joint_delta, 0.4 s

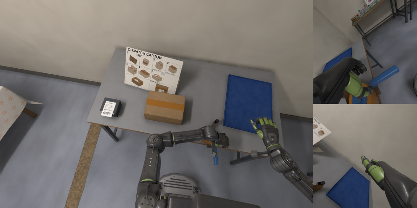R joints 98 87 -86 137 43 -59 63, 462 -308 1103, 49 0 -87, 87 1 49, 0, tips 64 96 80, 23 81 105, 5 84 111, -13 78 106, -32 68 91. L joints 65 4 -73 89 69 -67 -7, 397 -165 909, -1 0 -100, -7 100 0, 48, tips 15 -15 124, 21 -78 125, 4 -79 125, -12 -79 122, -27 -81 109. Torso joints 415. Base. Camera 130 187 1977, 43 6 -90, 12 -99 0

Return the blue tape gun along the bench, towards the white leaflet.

R500500500500502500500500t500500500i500500500m500501499r500500500l500500500 L460500465464476554469501t500500500i500500500m500500501r500500500
